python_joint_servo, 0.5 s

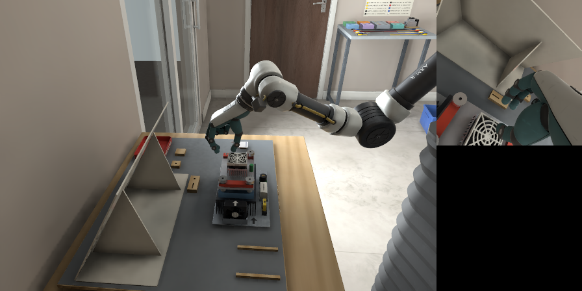R joints 25 14 94 4 -83 15, 553 -342 1002, 0 0 -100, 96 -28 0, 29, tips 14 24 124, 24 69 126, 6 69 126, -10 40 66, -21 39 59. Torso joints 454. Base. Camera 703 396 1466, -15 -84 -52, -98 19 -2
arm.servo_j([0.434, 0.243, 1.645, 0.067, -1.455, 0.264])
arm.gripper.move(0.029)
arm.move_thumb(0.014, 0.024, 0.124)
arm.move_index(0.024, 0.069, 0.126)
arm.move_middle(0.006, 0.069, 0.126)
arm.move_ring(-0.010, 0.040, 0.066)
arm.move_little(-0.021, 0.039, 0.059)
torso.move(0.454)
base.move(0.000, 0.000, 0.000)

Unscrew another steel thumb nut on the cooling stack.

arm.servo_j([0.471, 0.040, 1.558, -0.133, -1.405, 0.254])
arm.gripper.move(0.030)
arm.move_thumb(0.015, 0.025, 0.124)
arm.move_index(0.024, 0.068, 0.125)
